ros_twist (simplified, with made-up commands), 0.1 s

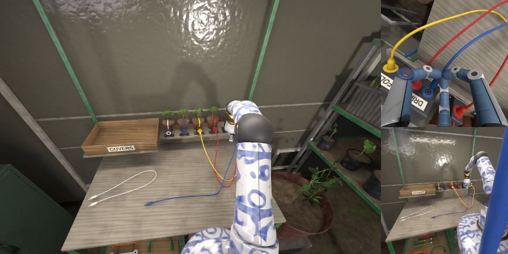R 655 -177 199, 19 -21 -96, -1 98 -21, 0, tips 0 -14 133, 6 1 134, -4 1 134. Base. Camera 26 142 795, 78 -8 -62, -10 -99 0

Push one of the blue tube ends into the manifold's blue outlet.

twist: {linear: {x: 0.054, y: 0.003, z: -0.002}, angular: {x: 0.00, y: 0.04, z: 0.00}}
gripper: {position: 0.007}
thumb: {thumb_x: 0.000, thumb_y: 0.000, thumb_z: 0.000}
index: {index_x: 0.000, index_y: 0.000, index_z: 0.000}
middle: {middle_x: 0.000, middle_y: 0.000, middle_z: 0.000}
cmd_vel: {linear: {x: 0.000, y: 0.000}, angular: {z: 0.00}}
